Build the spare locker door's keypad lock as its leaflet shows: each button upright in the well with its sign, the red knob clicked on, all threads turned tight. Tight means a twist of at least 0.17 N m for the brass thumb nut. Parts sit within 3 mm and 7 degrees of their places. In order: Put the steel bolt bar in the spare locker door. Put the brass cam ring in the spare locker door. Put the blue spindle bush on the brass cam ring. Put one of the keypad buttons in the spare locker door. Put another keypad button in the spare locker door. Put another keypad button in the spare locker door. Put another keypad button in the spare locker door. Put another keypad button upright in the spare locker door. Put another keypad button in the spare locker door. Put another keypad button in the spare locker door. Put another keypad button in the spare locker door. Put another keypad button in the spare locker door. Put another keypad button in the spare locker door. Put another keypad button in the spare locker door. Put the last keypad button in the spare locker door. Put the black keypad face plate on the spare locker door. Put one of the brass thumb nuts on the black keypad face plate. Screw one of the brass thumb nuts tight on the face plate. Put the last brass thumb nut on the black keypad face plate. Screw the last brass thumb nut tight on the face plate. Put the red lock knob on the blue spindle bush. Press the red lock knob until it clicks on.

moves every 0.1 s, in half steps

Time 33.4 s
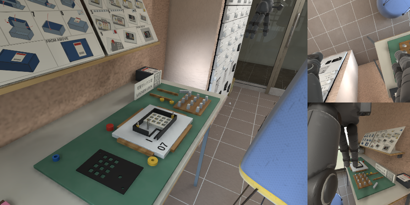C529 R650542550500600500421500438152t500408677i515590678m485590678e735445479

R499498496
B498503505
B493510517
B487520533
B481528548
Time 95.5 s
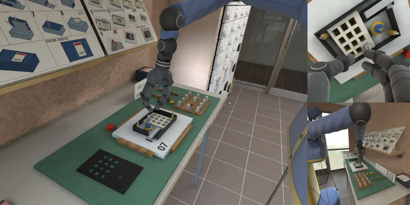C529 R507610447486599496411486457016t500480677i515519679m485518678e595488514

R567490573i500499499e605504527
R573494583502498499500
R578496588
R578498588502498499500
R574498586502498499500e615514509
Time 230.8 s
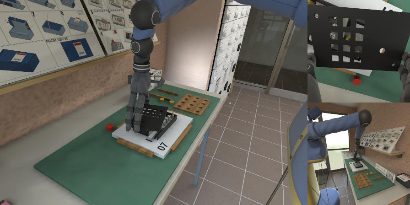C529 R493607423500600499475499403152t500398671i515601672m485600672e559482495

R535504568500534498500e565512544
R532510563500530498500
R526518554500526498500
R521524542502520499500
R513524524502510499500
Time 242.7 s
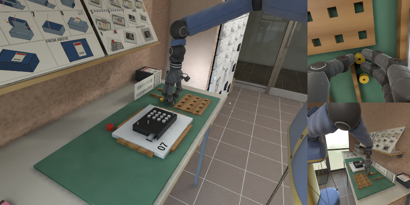C529 R531625494500600500433500425012t500481676i515515678m485515678e626497521

R499466487500478500500
R500472482500462500500e497482497
R499480477500446500500
R498484473500436500500
R499488469500424500500
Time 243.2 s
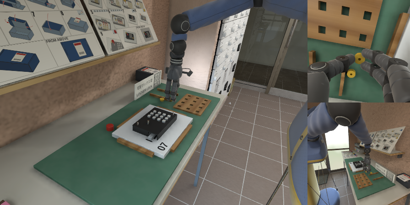C529 R530619489500600500468500405012t500481676i515515678m485515678e625493520

R500488465500416500500e490486500
R501486463500412500500e484480496
R499484463500412500500e484484496
R499486463500410500500e486490497
R498486465500410500500e484486496
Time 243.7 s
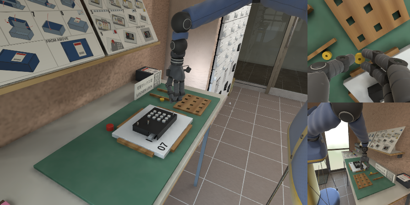C529 R530616480500600500548500413012t500481676i515515678m485515678e621488519

R498486465500412500500e486488497
R499484463500412500500e486488497
R499486463498412500500e486486497
R499486463498412500500e486486497
R498486465500410502500e487486495
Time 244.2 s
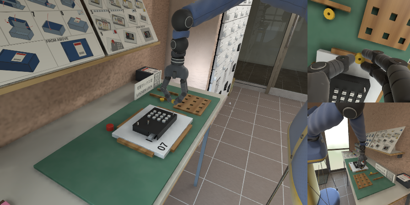C529 R529613471500600500598500478012t500481676i515515678m485515678e616484518

R498486465500410502500e485488494
R499486463500412500500e481486493
R499486463500412500500e481486493
R499486463500410500500e481486493
R498484465500410500500e483486494
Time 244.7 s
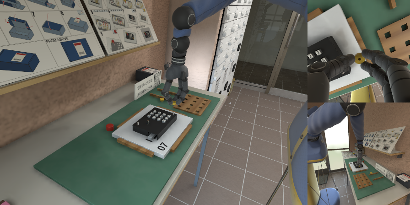C529 R529610461500600500581500559012t500481676i515515678m485515678e609478515

R498486465500412500500e483486494
R499486463498412500500e480486491
R499486463498412500500e481486491
R498486465500412502500e483486492
R500486465500414502500e485486492
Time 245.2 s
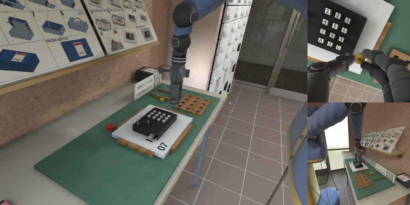C529 R528607452500600500509500600012t500481676i515515678m485515678e603473512

R500488467500422500500e481488491
R500492473500436500500e485492492
R499496477498448500500
R500504482498456500500
R500512484500464500500
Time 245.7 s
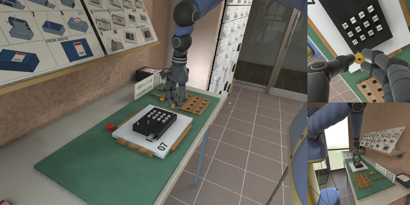C529 R528607446500600500452500588012t500481676i515515678m485515678e598471510

R500518490500478500500
R501518494
R501510496
hold
Rt500507498m500493497
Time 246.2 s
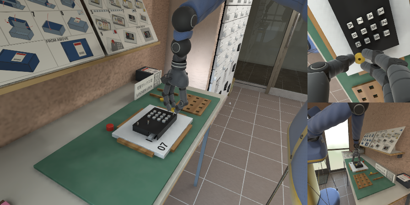C529 R528611445500600499444501583012t500481676i515515678m485515678e595473510

hold
R500498498502500500500
R500504500
R500510500e506528510
R500512500e511540515
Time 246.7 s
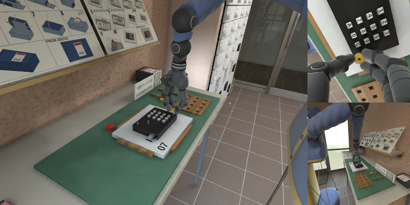C529 R527612445500600500444500583012t500480677i515515678m485514677e595475511

R500512498e507536512
R501506496
hold
hold
R500498498t500504499i500497499m500497499
Rt500499500i500499500m500499500
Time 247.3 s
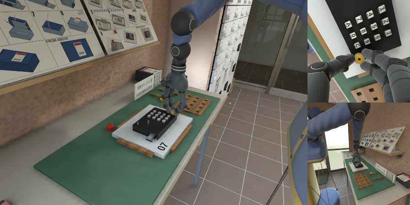C529 R527614445500600500444500583013t500480677i515515678m485515678e596479512

Rt500498500i500502500m500501500
Rt500497500i500503500m500503500
Rt500497500i500504500m500504500
Rt500496500i500507500m500507500
Rt500498499
hold
